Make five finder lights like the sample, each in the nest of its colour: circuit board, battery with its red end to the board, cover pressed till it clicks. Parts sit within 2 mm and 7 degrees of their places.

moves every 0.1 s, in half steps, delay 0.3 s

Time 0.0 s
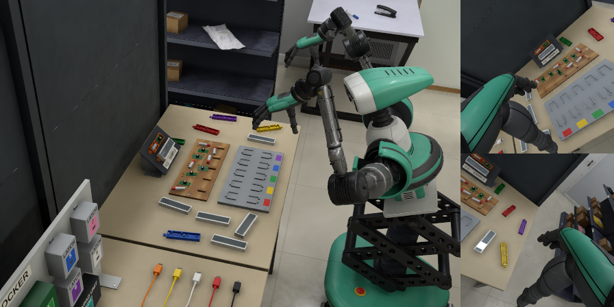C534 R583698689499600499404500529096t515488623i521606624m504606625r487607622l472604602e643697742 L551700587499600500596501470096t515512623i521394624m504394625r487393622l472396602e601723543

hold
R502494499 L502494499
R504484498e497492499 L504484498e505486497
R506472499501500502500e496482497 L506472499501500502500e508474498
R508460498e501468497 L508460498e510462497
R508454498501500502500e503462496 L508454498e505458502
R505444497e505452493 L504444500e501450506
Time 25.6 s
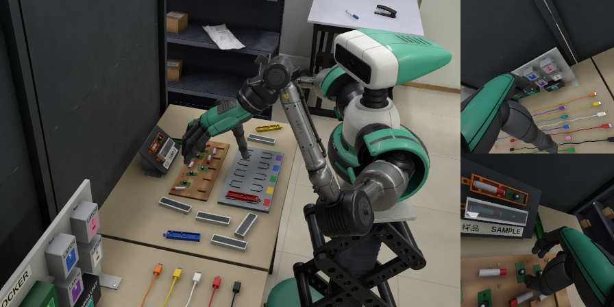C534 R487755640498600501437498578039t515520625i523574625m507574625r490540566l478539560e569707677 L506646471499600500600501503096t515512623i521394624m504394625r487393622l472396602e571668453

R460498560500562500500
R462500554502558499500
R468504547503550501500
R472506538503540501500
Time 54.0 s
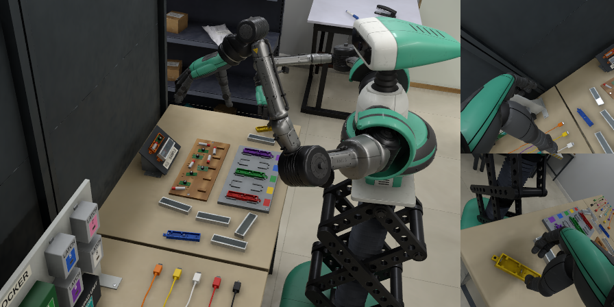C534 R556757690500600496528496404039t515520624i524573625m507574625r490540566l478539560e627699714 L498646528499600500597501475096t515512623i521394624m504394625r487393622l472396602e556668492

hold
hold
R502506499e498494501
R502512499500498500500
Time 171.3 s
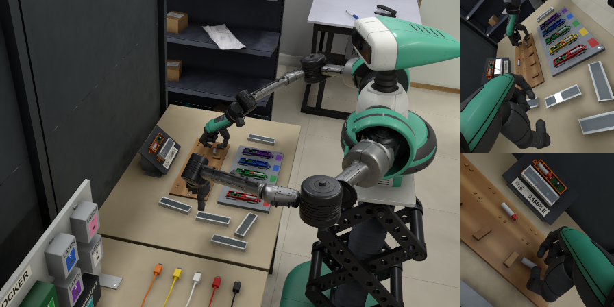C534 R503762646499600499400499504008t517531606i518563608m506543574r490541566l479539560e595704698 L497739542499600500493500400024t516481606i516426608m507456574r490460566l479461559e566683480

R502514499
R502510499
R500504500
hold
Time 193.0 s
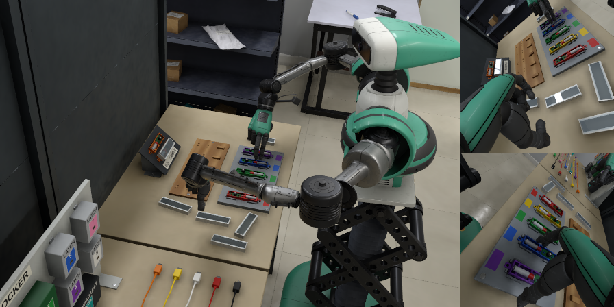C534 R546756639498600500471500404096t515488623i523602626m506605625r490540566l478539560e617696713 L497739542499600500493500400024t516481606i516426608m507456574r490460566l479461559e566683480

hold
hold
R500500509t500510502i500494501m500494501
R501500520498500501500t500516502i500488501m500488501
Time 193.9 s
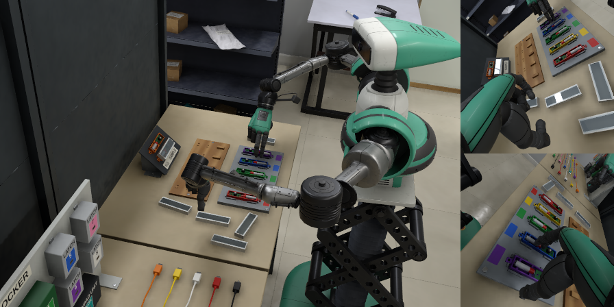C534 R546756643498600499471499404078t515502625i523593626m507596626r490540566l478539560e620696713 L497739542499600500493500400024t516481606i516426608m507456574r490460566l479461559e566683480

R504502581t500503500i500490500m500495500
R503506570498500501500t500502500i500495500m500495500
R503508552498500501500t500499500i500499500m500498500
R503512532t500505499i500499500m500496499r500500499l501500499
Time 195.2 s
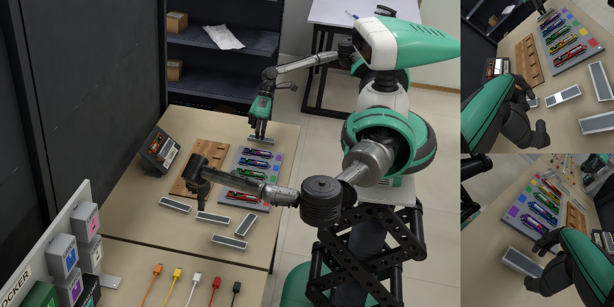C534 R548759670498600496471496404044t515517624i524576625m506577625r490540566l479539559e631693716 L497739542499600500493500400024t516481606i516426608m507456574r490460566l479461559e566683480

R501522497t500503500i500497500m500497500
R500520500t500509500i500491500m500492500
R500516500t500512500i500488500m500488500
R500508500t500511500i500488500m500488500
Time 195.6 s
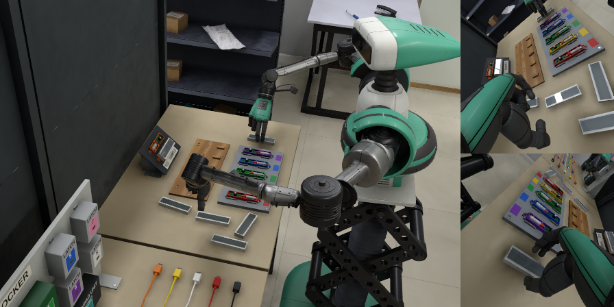C534 R548762669498600496471496404044t515517624i524576625m506577625r490540566l479539559e631694716 L497739542499600500493500400024t516481606i516426608m507456574r490460566l479461559e566683480

Rt500505500i500493500m500488500
Rt500504499i500498499m500500499r500500499
R501504502502502499500t501510497i499498498m500500498r500500497l500500498
Rt501515496i499496498m499499497
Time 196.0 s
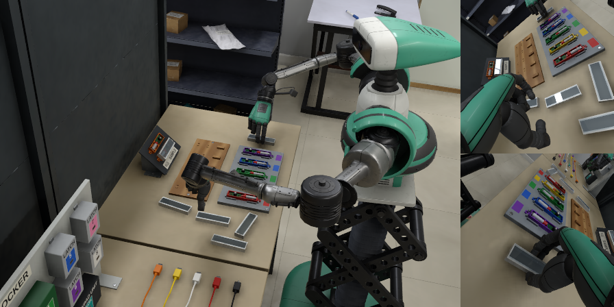C534 R548764669498600496471496404027t515524625i524566626m507567626r490540566l479539559e630695716 L497738542499600500493500400024t516481606i516426608m507456574r490460566l479461559e566683480

R500502500500500500500t501513497m499496498r500500497l501500497
Ri499493498m500494498r500500497
Rl501500497
Rr500500497
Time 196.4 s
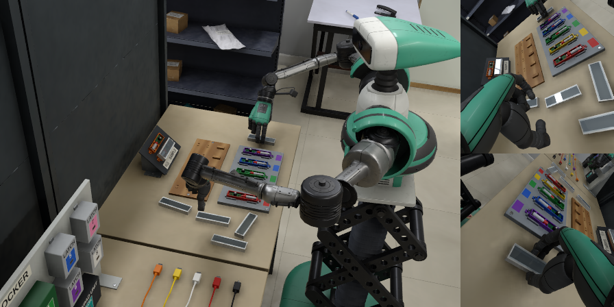C534 R548765669498600497471496404027t515526624i524567625m506568625r490540563l479539557e631695716 L497738542499600500493500400024t516481606i516426608m507456574r490460566l479461559e566683480

hold
R500500500i499493499r499500497l500500498
R500494500
R499486498
R496474487t502512497r500501498l500501498
R494468470
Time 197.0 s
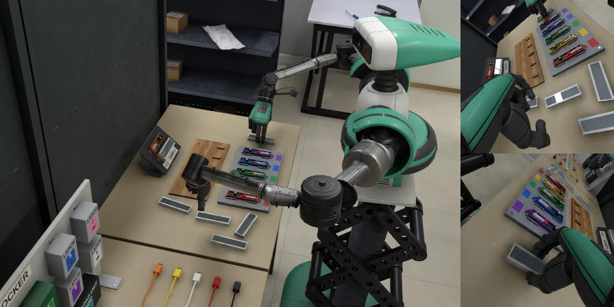C534 R548764669498600497471496404027t515526624i524567625m507567625r490540559l479539554e630695716 L497739542499600500493500400024t516481606i516426608m507456574r490460566l479461559e566683480

R489468445500498500500
R485472429500496500500e462496494
R482476419500496500500m499495499r500502499l500501499e456498493
R483480421500496500500
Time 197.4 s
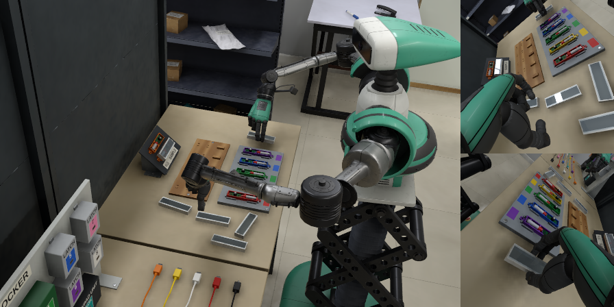C534 R547759664498600497471496404027t515526624i524567626m507567625r490541557l479540551e629694715 L497738542499600500493500400024t516481606i516426608m507456574r490460566l479461559e566683480

R486486431
R489492445498498501500
R492502466
R498510483500498500500
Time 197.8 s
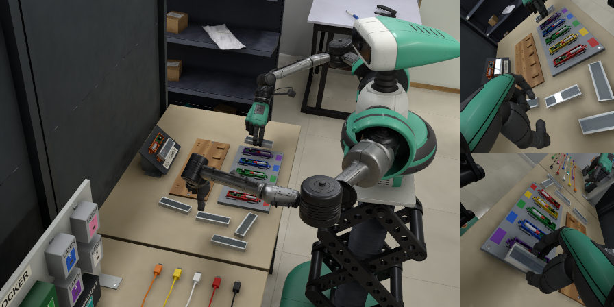C534 R544755649498600497474496404027t515526624i524567626m506567625r490542556l478541551e622694714 L497739542499600500493500400024t516481606i516426608m507456574r490460566l479461559e566683480

R500510496
hold
hold
hold
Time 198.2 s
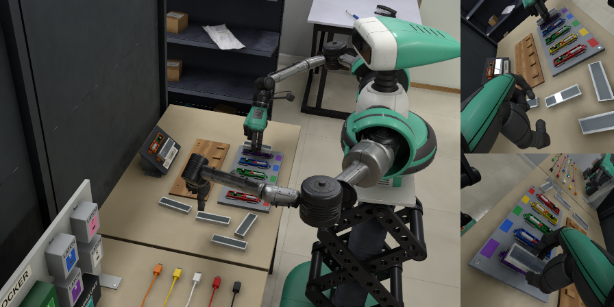C534 R542756643498600497475496403027t515526624i524567626m506567625r490542556l478541551e617696712 L497739542499600500493500400024t516481606i516426608m507456574r490460566l479461559e566683480

R500504500497498499500
R500508500496496497500
R500510500
R500510500
R502510499
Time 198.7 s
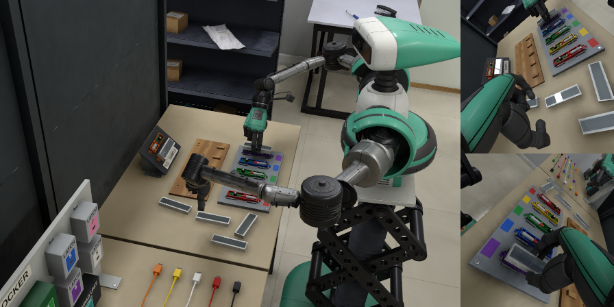C534 R542757643499600496476495403027t515526624i524567626m506567625r490542556l478541551e616696712 L497739542499600500493500400024t516481606i516426608m507456574r490460566l479461559e566683480

R502508499
R500504500
hold
hold
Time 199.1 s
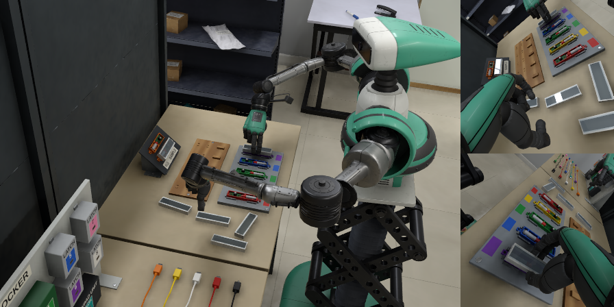C534 R542759643500600495477495403027t515526624i524567626m506567625r490542556l478541551e616698712 L497739542499600500493500400024t516481606i516426608m507456574r490460566l479461559e566683480

Rt500512497r499501500
Rt500515496i499491497m500493497l500500501
Rt502525492i499486496m500489496r500500501
Rt503531489i498484495m500486494
R500504500i498484495
R501510502i497483494m499485494r500501499
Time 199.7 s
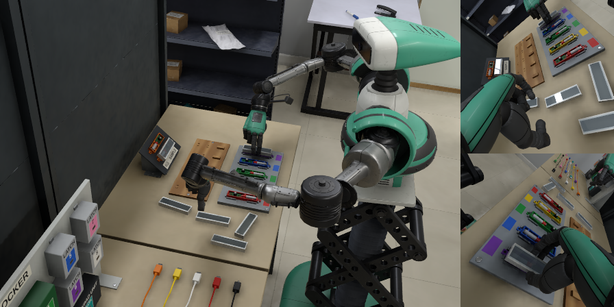C534 R542759643499600495477495403026t515526624i524567626m506567625r490543556l478541551e616698712 L497739542499600500493500400024t516481606i516426608m507456574r490460566l479461559e566683480

R503516501
R503520501
R501524502
R501526502
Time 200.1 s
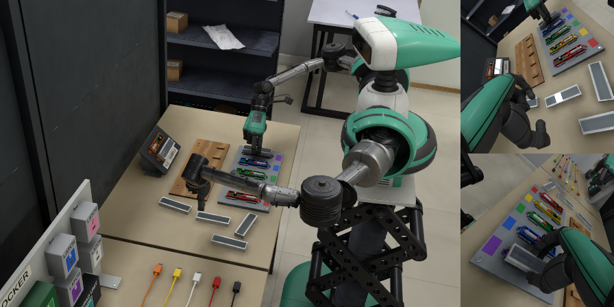C534 R542759643499600495477495403025t515527624i524566625m507567625r490543557l478541551e616698712 L497738542499600500493500400024t516481606i516426608m507456574r490460566l479461559e566683480

R501528502
hold
R501518502
R502510504
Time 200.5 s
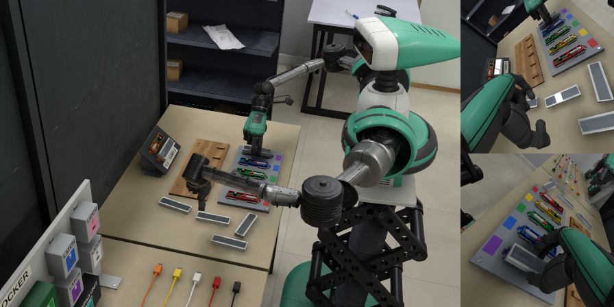C534 R542760643499600495477495403025t514526624i523565625m507566624r490543556l478541551e616698712 L498738542499600501493500400024t516481606i516426608m507456574r490460566l479461559e566683480

R501502502
R501496502t503524493i499488497m499490497
R501494502t501508498i500496499m500496499
Rt500499500i500500499m500500499
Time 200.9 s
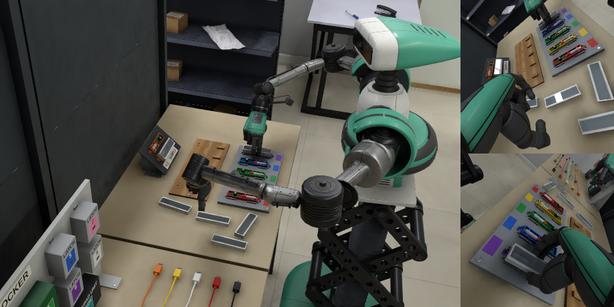C534 R542760643499600495477495403025t514526624i523565625m507566624r490543556l478541551e616698712 L497739542499600500493500400024t516481606i516426608m507456574r490460566l479461559e566683480

Rt500499500i500501500m500501500
Rt500499500i499501500m500502500
Rt500499500i500502500m500502500
Rt500495500i500505500m500505500r500499501l500499501
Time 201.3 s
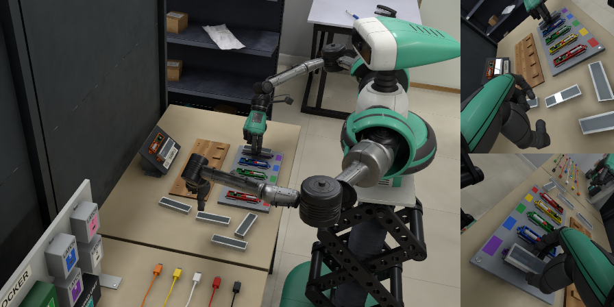C534 R542759643499600495477495403028t515524625i523567625m507567624r490543556l478541551e616698712 L497738542499600500493500400024t516481606i516426608m507456574r490460566l479461559e566683480

Rt500496500m500505500r500500503l500499504
Rt500498500m500503501r500499504l500499503
Rr500497505l501498504
Rr500498505l501498503
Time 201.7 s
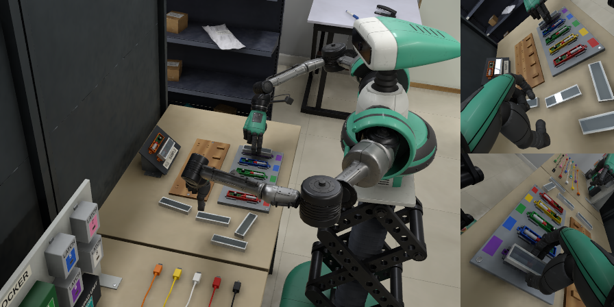C534 R543759643499600495477495403035t515521625i523571625m506571625r490543557l478541552e616698712 L497738542499600500493500400024t516481606i516426608m507456574r490460566l479461559e566683480

Rr500499504l501499503
Rm500501500r500501503
Rr500500502l500500502
hold
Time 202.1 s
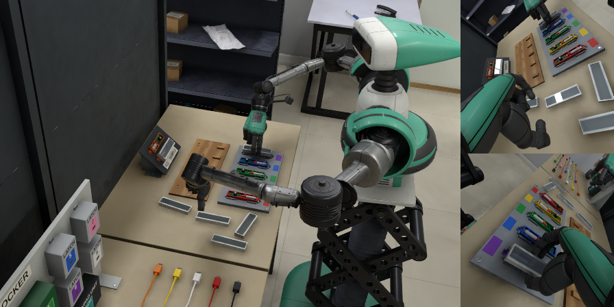C534 R543759643499600495477495403038t515520625i523572625m506573625r490540562l478539556e616698712 L497739542499600500493500400024t516481606i516426608m507456574r490460566l479461559e566683480

R500498500i500501500r500499501l500500501
R500492500
R500486500
R500474500
R500464500
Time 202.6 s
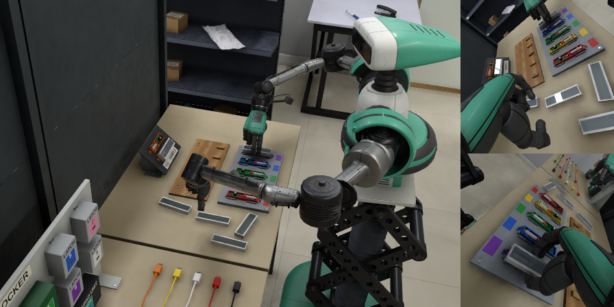C534 R543759643499600495477495403039t515520625i523573625m507574625r490540566l478538559e616698712 L497739542499600500493500400024t516481606i516426608m507456574r490460566l479461559e566683480

R500464500
R501472502
R501486502
R500494500
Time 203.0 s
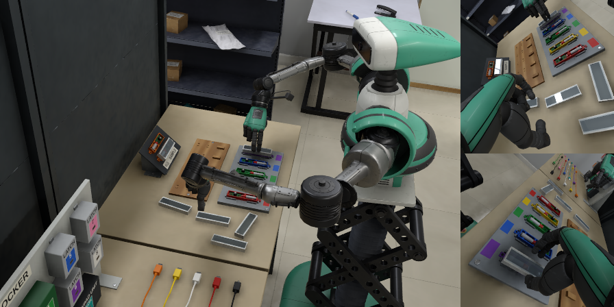C534 R543754643499600495477495403039t515520625i523573625m507574625r490540566l478538559e616697712 L497739542499600500493500400024t516481606i516426608m507456574r490460566l479461559e566683480

hold
hold
R500500500 B500501501
B498506510
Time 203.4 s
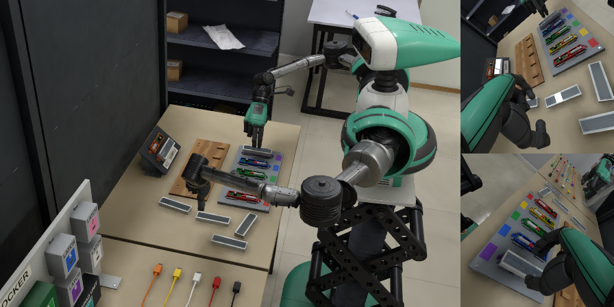C534 R543751643499600495477495403039t515520625i523573625m507574625r490540566l478538559e617696712 L497739542499600500493500400024t516481606i516426608m507456574r490460566l479461559e566683480

B496517527
B493528545
B490537558
B488541564
B489540563
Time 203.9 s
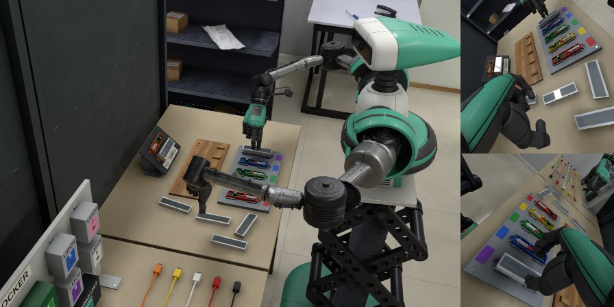C534 R541751639500600494480494402039t515520625i523573625m507574625r490540566l478538559e613696709 L499738536499600500496500400025t516481606i516426608m507456574r490460566l479461559e569683475

B491533553
B494522537
B497510518
hold
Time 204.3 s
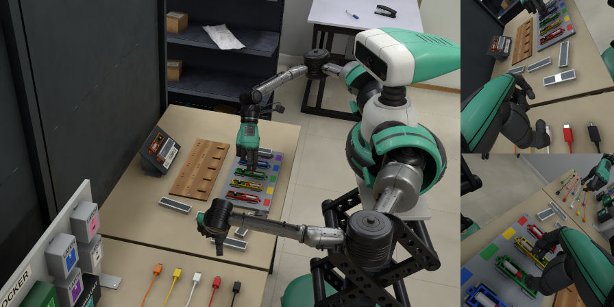C534 R534751603501600495497495400039t515520625i523573625m507574625r490540566l478538559e593696687 L511739495499600501513501401025t516481606i516426608m507456574r490460566l479461559e590683449

hold
hold
hold
hold
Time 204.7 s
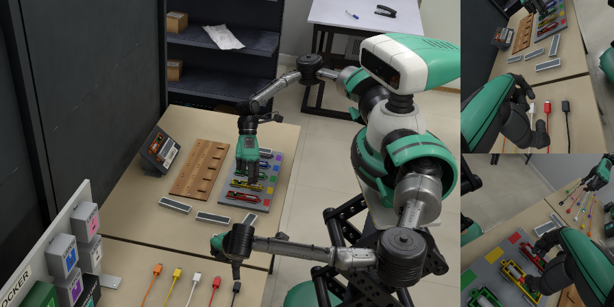C534 R534751591501600495504495400039t515520625i523573625m507574625r490540566l478538559e586696678 L518739481499600501520501402025t516481606i516426608m507456574r490460566l479461559e600683440

R502500495500506500500
R499500494500512500500
R498502487500520500500
R498502479500528500500t500498500i500503500m500502500
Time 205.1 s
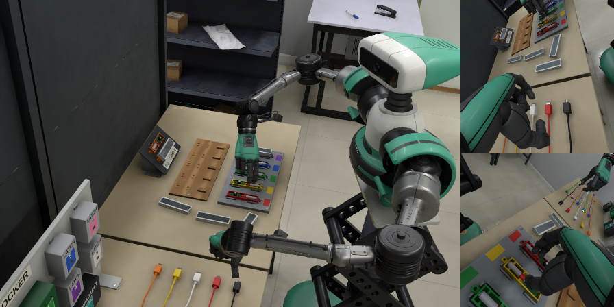C534 R534751591501600495504495400039t515520625i523573625m507574625r490540566l478538559e586696678 L517739482499600500520500402025t516481606i516426608m507456574r490460566l479461559e600683440

R501502470500538500500t500497500m500503500
R500502464501546502500
R498504461501554502500
R499504458500558500500
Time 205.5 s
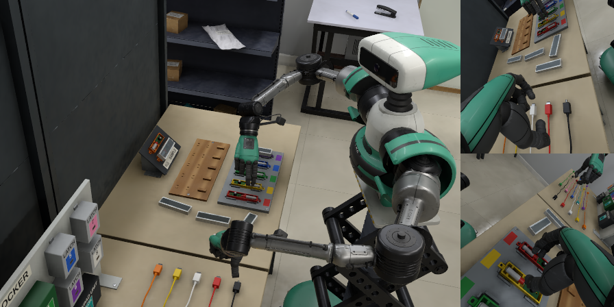C534 R533751589500600495490495401040t515520625i523574625m507574625r490540566l478538559e587696678 L517738482499600500520500402025t516481606i516426608m507456574r490460566l479461559e600683440

R499504458500558500500
R498504456500558500500
R497504454500560500500e463520467
R497504454501562502500
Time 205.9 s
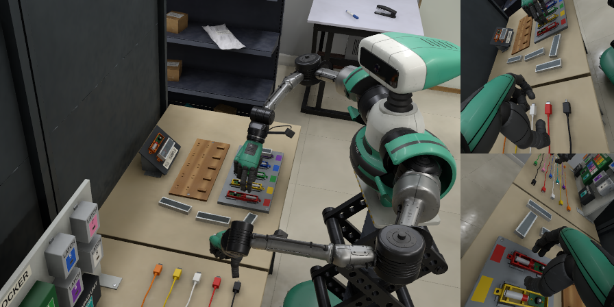C534 R533752580499600496452496413044t514517625i523576625m507577625r490540566l478538559e585697676 L517739482499600500520500402025t516481606i516426608m507456574r490460566l479461559e600683440

R497504457501562502500
R497504457501560502500
R497502457500560500500
R496502455500560500500e450530418
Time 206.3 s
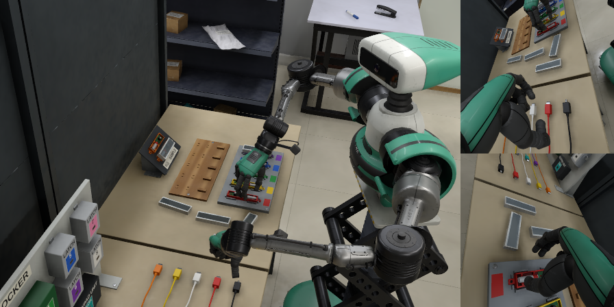C534 R533753572497600497424496435045t514517625i523576625m507577625r490540566l478538559e579700671 L517739482499600500520500402025t516481606i516426608m507456574r490460566l479461559e600683440

R496504455501560502500
R496506455503560501500
R498506456502560499500
R498504456502558499500
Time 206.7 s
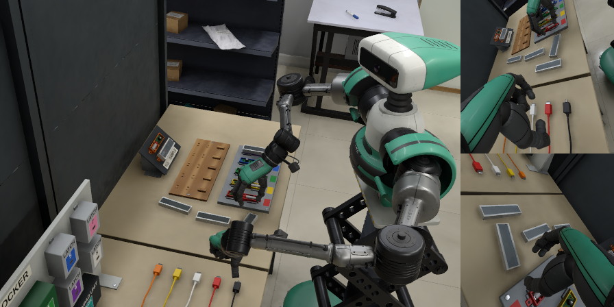C534 R532754562496600498403496478045t514517625i523576625m507577625r490540566l478538559e567709652 L517739482499600500520500402025t516481606i516426608m507456574r490460566l479461559e600683440

R498504461502552499500e482518406
R498506465500546500500e490512418
R497508472500538500500e496510433
R500510478500530500500e497502448
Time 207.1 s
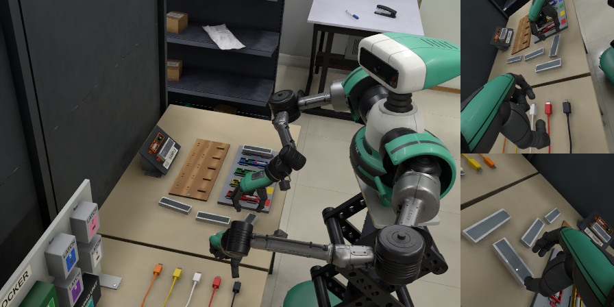C534 R531755553496600500402496519045t514517625i523576625m507577625r490540566l478538559e562715631 L517739482499600500520500402025t516481606i516426608m507456574r490460566l479461559e600683440

R500514487502520499500e495494467
R499514494501510502500e495490485
hold
R500504500500500500500
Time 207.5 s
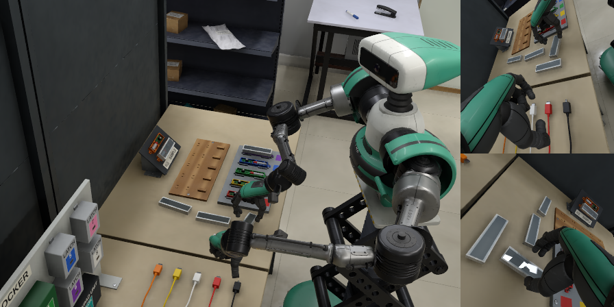C534 R531757547497600501410497543045t514517625i523576625m507577625r490540566l478538559e561715621 L517739482499600500520500402025t516481606i516426608m507456574r490460566l479461559e600683440

hold
hold
R499500503
R498504505
